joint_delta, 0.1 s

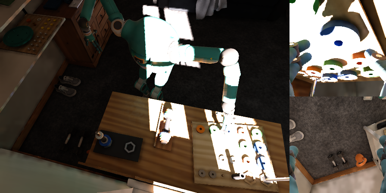R joints 86 147 -76 144 110 -67 -73, 225 -435 190, 0 -1 -100, 0 100 -1, 126, tips 0 -75 146, 12 74 147, -12 74 147. L joints 45 125 -93 98 77 -13 8, 213 772 54, 13 45 -88, -98 18 -5, 88, tips 0 53 146, 12 -52 146, -12 -51 146. Torso joints 402. Base. Camera 799 519 1181, -37 -30 -88, -56 83 -4

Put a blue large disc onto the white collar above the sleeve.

R500500499500500500499500t500500500i500500500m500500500 L504469486477449507551501t500500500i500500500m500500500 B500500500
